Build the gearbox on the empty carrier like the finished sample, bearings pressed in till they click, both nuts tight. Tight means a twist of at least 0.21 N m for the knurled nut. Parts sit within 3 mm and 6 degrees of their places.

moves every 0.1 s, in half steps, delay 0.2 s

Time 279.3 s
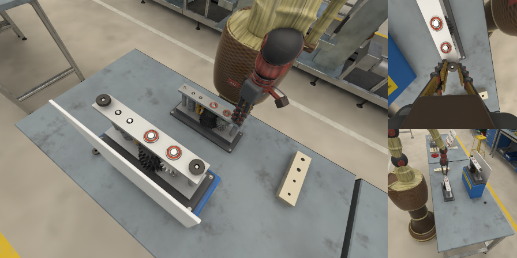C559 R556627337500600500586500551027e572468389

R504496504499574499500
hold
R502496504500504500500
hold
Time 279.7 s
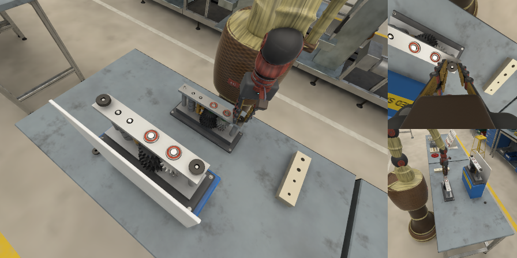C559 R557627337500600500599500487031e572468389

hold
hold
hold
hold
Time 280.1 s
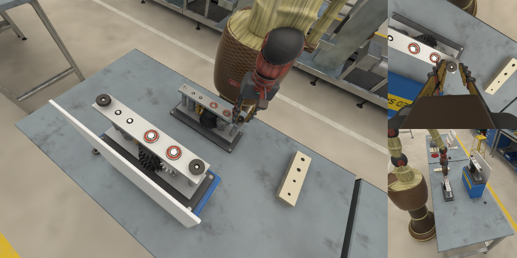C559 R557627337500600500599500487036e572468389

hold
R500496503500450500500
R500496503500400500500
R500496503500378500500
R500498503500378500500
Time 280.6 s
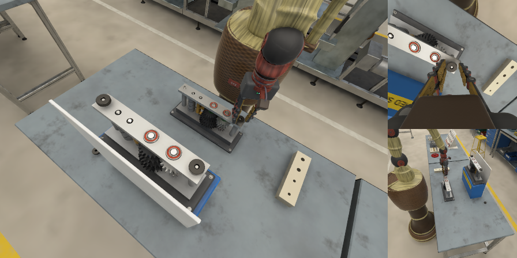C559 R557627337500600500600500500036e572468389

R499498504500378500500
R499496504500378500500
R500496503500378500500
R499496501500378500500
